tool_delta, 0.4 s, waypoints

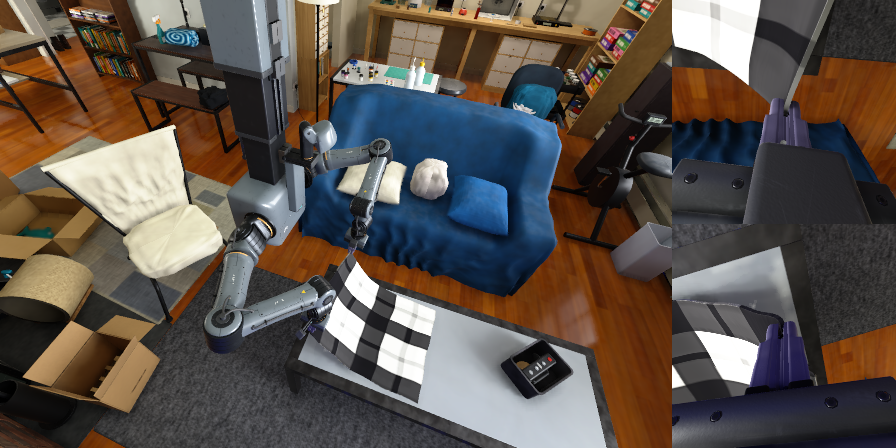R -33 1083 451, -12 99 6, -91 -14 40, 3. L 130 1083 826, -13 99 5, -91 -14 40, 3. Base. Camera 1310, 4 74 67, 100 -5 0

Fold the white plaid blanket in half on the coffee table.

R500499500500500500498 L500499500500500500497 B553499500
